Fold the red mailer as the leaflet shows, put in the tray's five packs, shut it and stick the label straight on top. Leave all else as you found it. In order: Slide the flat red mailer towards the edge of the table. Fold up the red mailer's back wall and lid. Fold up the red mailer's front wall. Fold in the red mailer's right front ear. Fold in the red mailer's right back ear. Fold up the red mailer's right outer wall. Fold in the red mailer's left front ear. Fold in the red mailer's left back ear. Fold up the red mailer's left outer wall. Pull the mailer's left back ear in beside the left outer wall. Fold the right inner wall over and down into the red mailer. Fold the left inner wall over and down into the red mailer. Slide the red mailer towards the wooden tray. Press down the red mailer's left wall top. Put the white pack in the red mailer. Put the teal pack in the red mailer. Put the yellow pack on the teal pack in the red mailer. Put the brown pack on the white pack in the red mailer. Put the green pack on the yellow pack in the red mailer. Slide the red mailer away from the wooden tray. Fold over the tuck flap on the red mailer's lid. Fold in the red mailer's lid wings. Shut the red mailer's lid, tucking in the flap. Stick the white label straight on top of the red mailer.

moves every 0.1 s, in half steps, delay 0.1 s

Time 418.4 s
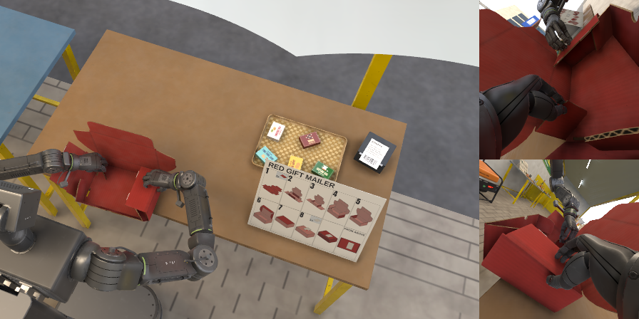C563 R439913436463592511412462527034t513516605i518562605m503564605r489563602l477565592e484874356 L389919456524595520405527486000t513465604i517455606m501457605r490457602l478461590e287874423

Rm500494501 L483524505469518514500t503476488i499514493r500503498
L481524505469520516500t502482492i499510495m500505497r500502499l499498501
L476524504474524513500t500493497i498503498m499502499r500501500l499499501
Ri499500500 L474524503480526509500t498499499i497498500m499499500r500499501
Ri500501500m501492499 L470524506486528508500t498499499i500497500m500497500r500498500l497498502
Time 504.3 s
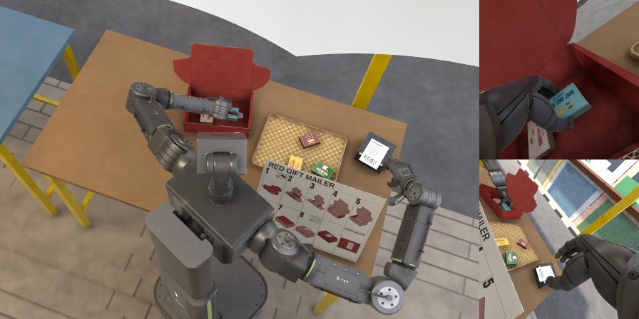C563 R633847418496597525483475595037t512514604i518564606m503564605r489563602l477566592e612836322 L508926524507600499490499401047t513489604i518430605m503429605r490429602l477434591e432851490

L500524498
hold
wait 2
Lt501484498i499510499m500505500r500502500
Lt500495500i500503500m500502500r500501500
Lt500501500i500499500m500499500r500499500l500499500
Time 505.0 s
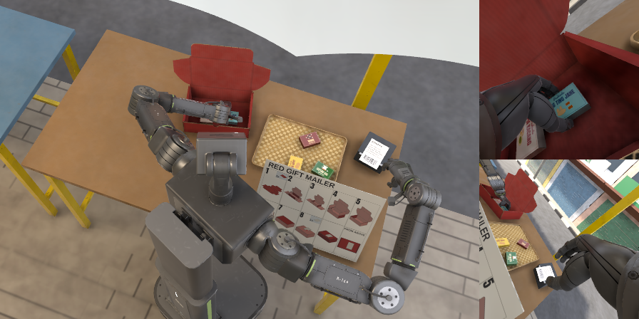C563 R633847418496597525483475595037t512514604i518564606m503564605r489563602l477566592e612836322 L508931524507600499490500401047t513490605i517430605m503429605r490429602l477434591e434855490

Lt500501500i500499500m500498500r500498500l500498500
Lt500501500i500498500m500498500r500497500l500497500
Lt500502500i500498500m500497500r500497500l500497500
Lt500506500i500494500m500495500r500495500l500493500
Lt500507500m500495500r500495500l500492499
Li500497500m500498500r500498500
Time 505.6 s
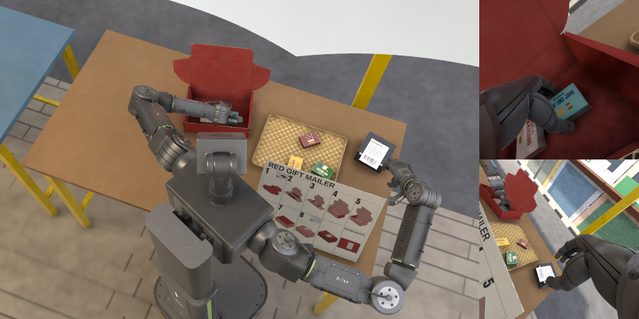C563 R633847418496597525483475595037t512514604i518564606m503564605r489563602l477566592e612836322 L508931524507600499490500401056t513494605i518426606m503425605r490424602l477428592e434855490

hold
L498494498
L498464498
L498430498
L500406500
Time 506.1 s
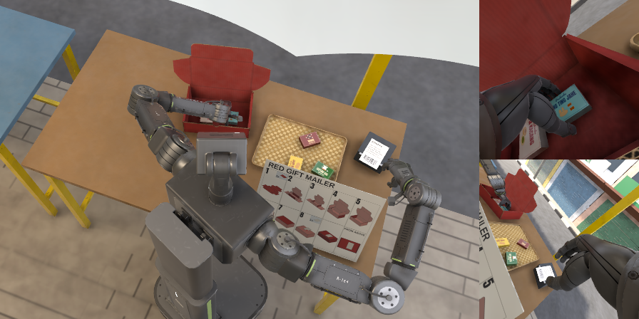C563 R633847418496597525483475595037t512514604i518564606m503564605r489563602l477566592e612836322 L508928523507600499490500401064t513499605i518423605m503423605r490422602l477423591e433854490

L498398500
L498396500
L502400496500502500500
L520430482500514500500
L540466468500530500500
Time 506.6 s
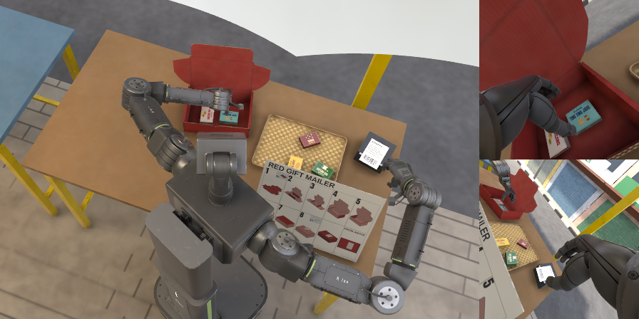C563 R633847418496597525483475595037t512514604i518564606m503564605r489563602l477566592e612836322 L508907523508600499489500401064t513499605i518423605m503423605r490422602l477423590e429845490

L554492458500542500500
L558502454500546500500m500499500r500499500
L558502452500546500500e524512510
L558502452500544500500
L558502452500544500500
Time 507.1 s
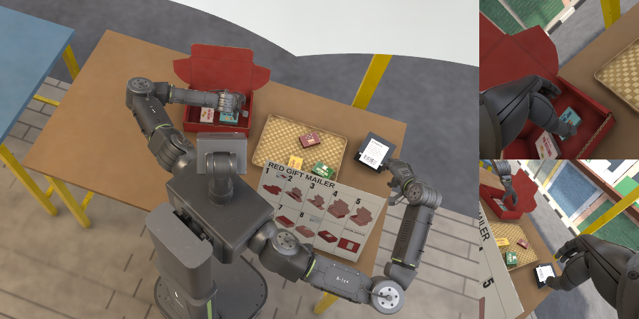C563 R633847418496597525483475595037t512514604i518564606m503564605r489563602l477566592e612836322 L520905515506600497460500408064t513499605i518423605m503422605r490422602l477423590e431846491

L560502452498546500500i500499500
L560502454498546498500
L560502454498546498500
L558502454500546498500
L558502452500546500500t500501500l500499500
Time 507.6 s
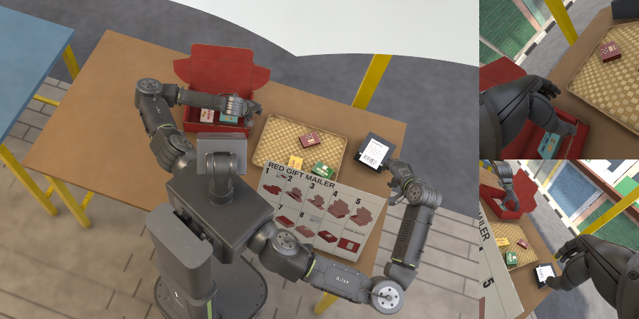C563 R633847418496597525483475595037t512514604i518564606m503564605r489563602l477566592e612836322 L533905505505600495432500427065t513499605i518422606m503422605r490421602l477423590e438850494

L558502452500544500500
L558502452500544498500
L558502452500544498500l500499500
L560500454500546498500i500499500m500499500r500499500l500498499e552508510
L558502454500546500500
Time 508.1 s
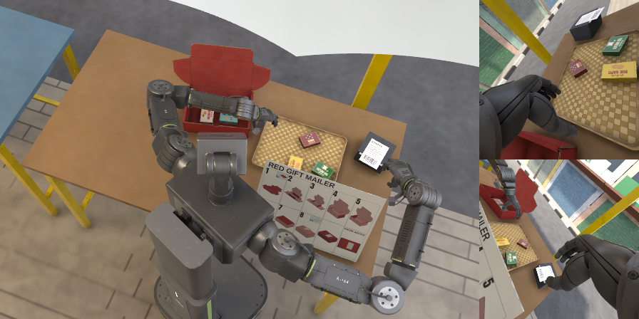C563 R633847418496597525483475595037t512514604i518564606m503564605r489563602l477566592e612836322 L546906495503600494411500454066t513500605i518422606m503422605r490421602l477421590e447854495

L558500454500546500500
L558502452500546500500
L558502452500544498500
L558502452498544498500
L558500454500544498500
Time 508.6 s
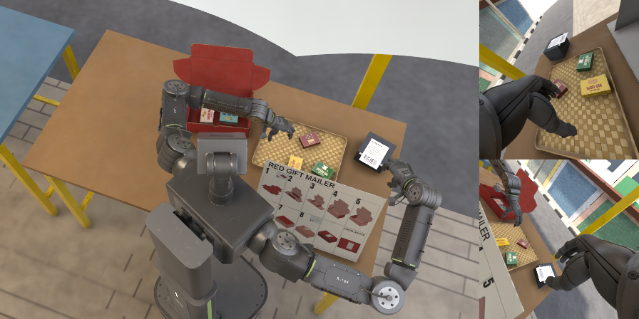C563 R633847418496597525483475595037t512514604i518564606m503564605r489563602l477566592e612836322 L559907485501600493401500486066t513500605i518421606m503421605r490421602l478423591e460856497

L558500454500546500500
L558502454500546500500t500501500m500499500r500499500l499496499
L560502452500544500500
L556502454500542498500
L538500468500530498500
